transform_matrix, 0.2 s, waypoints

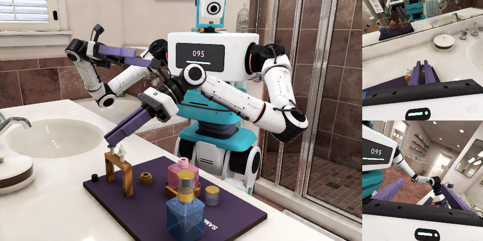R 389 -62 1193, -17 98 -7, 93 18 32, 128. L 638 41 1032, 73 -43 -53, -51 -86 0, 11. Base. Camera 1109 541 1295, -80 -51 -31, -54 84 1
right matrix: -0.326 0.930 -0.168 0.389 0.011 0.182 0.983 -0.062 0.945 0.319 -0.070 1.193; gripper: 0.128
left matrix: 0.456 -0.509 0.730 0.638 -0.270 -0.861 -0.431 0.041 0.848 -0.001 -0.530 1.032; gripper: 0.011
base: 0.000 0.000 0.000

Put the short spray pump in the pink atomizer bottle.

left matrix: 0.456 -0.509 0.730 0.638 -0.270 -0.861 -0.432 0.041 0.848 0.000 -0.530 1.057; gripper: 0.000
